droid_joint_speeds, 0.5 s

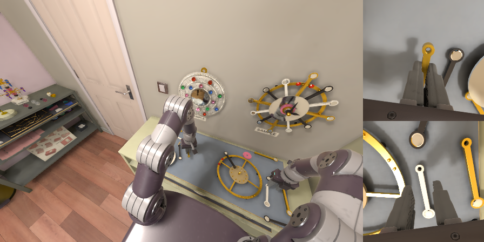R joints 23 30 35 86 1 29 160, 430 -341 879, 0 1 -100, -6 -100 -1, 30. L joints -2 39 16 104 -2 20 37, 440 175 872, 0 1 -100, -54 84 1, 9. Torso joints 728. Base. Camera 17 32 1607, 64 29 -71, 41 -91 0

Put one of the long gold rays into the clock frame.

[0.01, 0.00, 0.00, 0.00, 0.00, -0.01, 0.00, 0.69, -0.66, 0.19, -0.11, -0.34, -0.02, 0.26, 1.37, 1.00, 0.000, 0.000, 0.000, 0.000]
